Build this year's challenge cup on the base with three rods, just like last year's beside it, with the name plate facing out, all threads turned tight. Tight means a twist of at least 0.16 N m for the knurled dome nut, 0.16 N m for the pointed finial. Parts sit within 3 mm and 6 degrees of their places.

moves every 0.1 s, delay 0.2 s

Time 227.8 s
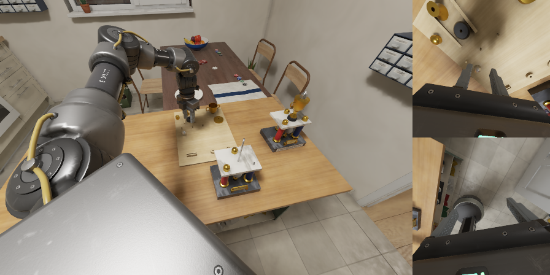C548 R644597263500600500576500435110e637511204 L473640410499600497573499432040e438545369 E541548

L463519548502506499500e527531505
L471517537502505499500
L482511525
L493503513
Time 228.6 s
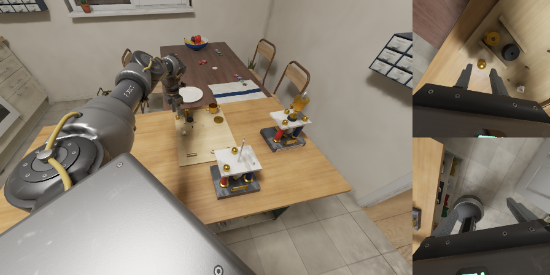C548 R644598263500600500576500435110e637512204 L457649431500600500566500425040e450560371 E541548

hold
L500505500
L500510499
L500517499
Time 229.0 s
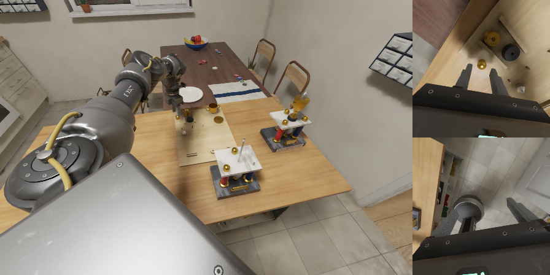C548 R644598263500600500576500435110e637512204 L457650431500600500566500425040e450560371 E541548

L500520500
L500518500
L501511500
L501505500
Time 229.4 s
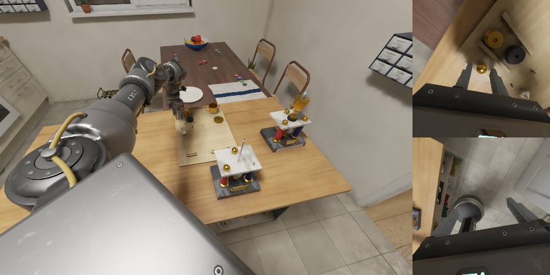C548 R644598263500600500576500435110e637512204 L457657431500600500566500425040e453566370 E541548

hold
hold
L499500500500500500460
hold
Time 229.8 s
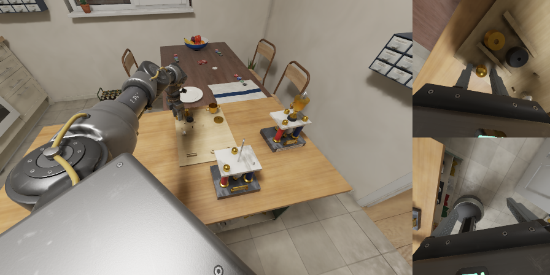C548 R644598263500600500576500435110e637512204 L457658431500600500566500425040e453567370 E541548

hold
hold
hold
hold
hold
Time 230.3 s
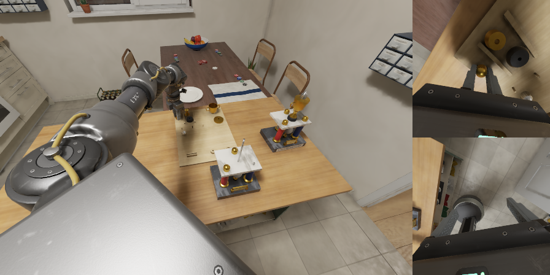C548 R644598263500600500576500435110e637512204 L457658431500600500566500425022e453567370 E541548

hold
L501492499
L502483498
L508472491
L515467481
L527466467
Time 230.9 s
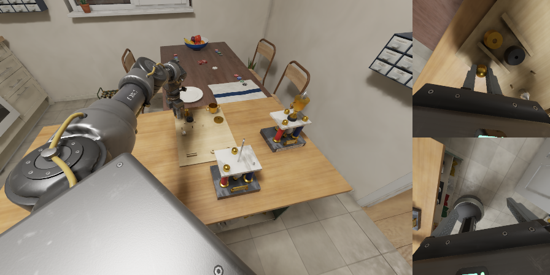C548 R644598263500600500576500435110e637512204 L458653430500600500566500425022e449561371 E541548

L536471456
L543475449
L545477447
L545478447e497482498
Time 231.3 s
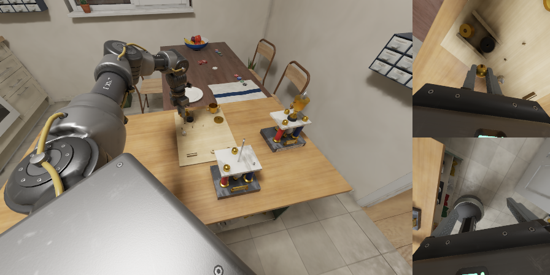C548 R644597263500600500576500435110e637512204 L472640413500600501566501425022e435550369 E541548

L545478447e508480500
L545478446498501500500e516478501
L545477446e521476501
L544479446e526478501
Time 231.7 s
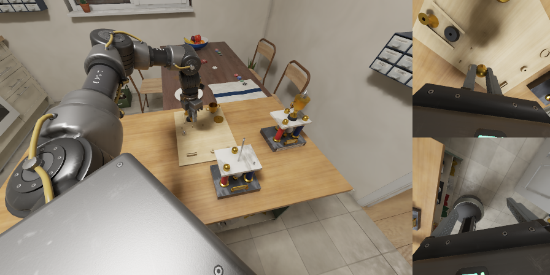C548 R644597263500600500576500435110e637511204 L487632395500600501566501425022e436543369 E541548

L546478446e533475500
L545479446e539473498
L545479446
L545479446e546477494
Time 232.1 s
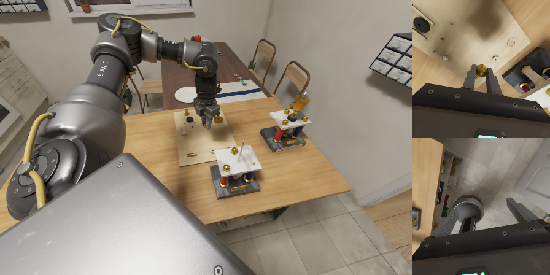C548 R644597263500600500576500435110e637511204 L506623373500600501565501424022e448533369 E541548

L545478446e549473490
L545478447e551473487
L544478446499501500500e551477485
L544478447e552481482
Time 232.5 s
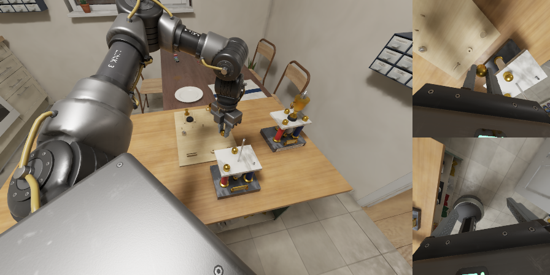C548 R644597263500600500576500435110e637511204 L524614352500600500566500424022e466523365 E541548

L543480448
L538488455
L530500463
L519517477
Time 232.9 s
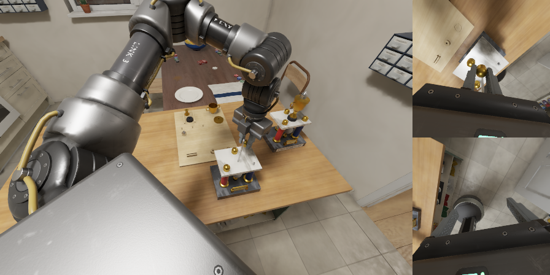C548 R644598263500600500576500435110e636512204 L539608334500600500565500424022e485517359 E541548

L509529489
L503531497
L500523500
L500511500
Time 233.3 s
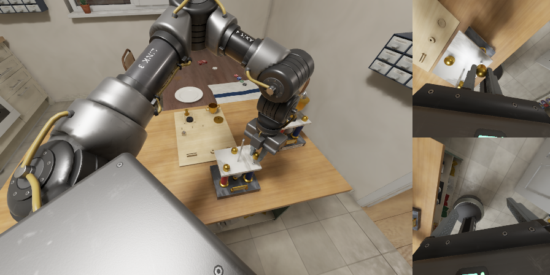C548 R644597263500600500576500435110e637512204 L543618329500600500565500424022e494524357 E541548

hold
hold
hold
hold
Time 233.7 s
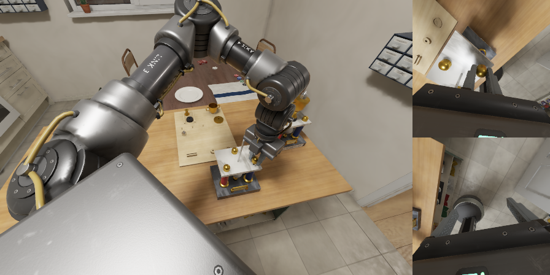C548 R644597263500600500576500435110e637512204 L543620329500600500565500424022e495526358 E541548

L500501500
L500503500
L500504500
L500505500
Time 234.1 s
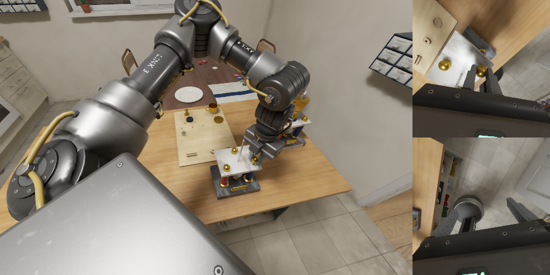C548 R644597263500600500576500435110e637512204 L543620329500600500565500424022e495526357 E541548

L500505500
L500506500
L500506500
L500505500
